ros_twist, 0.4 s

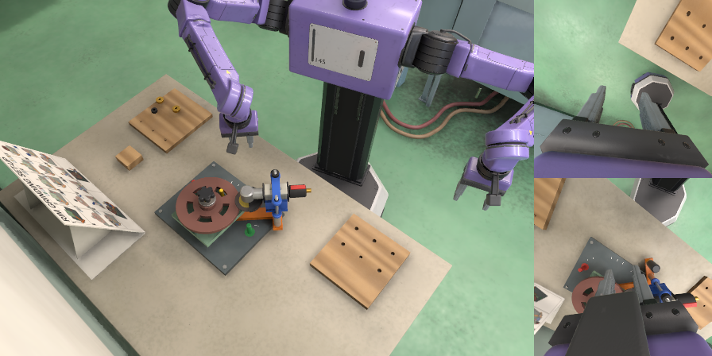R 475 -150 1030, -17 -9 -98, -48 88 0, 34. L 401 450 1022, 0 0 -100, 1 -100 0, 59. Base. Camera 1120 276 1965, -50 -28 -82, -43 90 -4

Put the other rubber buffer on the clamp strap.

right_twist: {linear: {x: -0.082, y: -0.270, z: -0.064}, angular: {x: 0.00, y: 0.00, z: 0.00}}
right_gripper: {position: 0.034}
left_twist: {linear: {x: 0.000, y: 0.000, z: 0.000}, angular: {x: 0.00, y: 0.00, z: 0.00}}
left_gripper: {position: 0.059}
cmd_vel: {linear: {x: 0.000, y: 0.000}, angular: {z: 0.000}}
